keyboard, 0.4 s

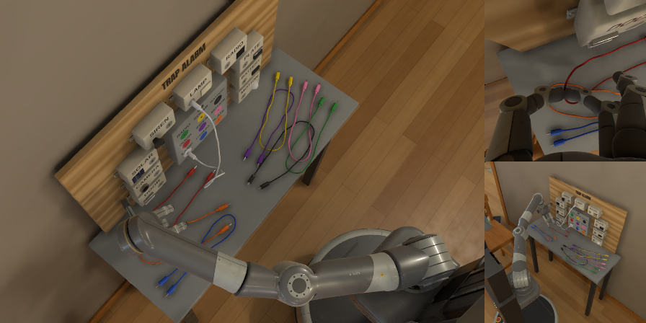R -240 1425 364, -11 96 25, 88 -3 48, 0, tips 0 -13 158, 30 94 176, 0 7 161, -30 107 170. Base. Camera 1490, 2 92 38, 100 -3 0

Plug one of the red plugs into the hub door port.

> d30 r51 s13 i8 q8 j5 thumb 0 3 -2 middle 0 -5 -4 ring 0 -10 4
